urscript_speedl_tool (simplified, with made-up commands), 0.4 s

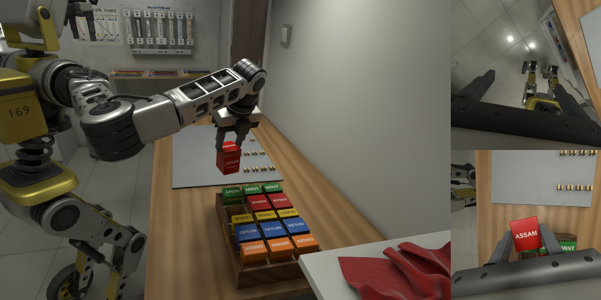R 22 308 613, -15 94 31, 90 0 43, 49. L -569 96 1117, 0 100 0, 84 0 -55, 110. Base. Camera 507, 2 47 88, 100 -4 0

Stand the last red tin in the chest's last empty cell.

right: speedl(in_tool([-0.232, -0.050, -0.054, -0.18, 0.00, 0.48]), a=5)
right: rq_move(164)
left: speedl(in_tool([0.000, 0.000, 0.000, 0.00, 0.00, 0.00]), a=5)
left: rq_move(0)
set_base([0.000, 0.000, 0.000])
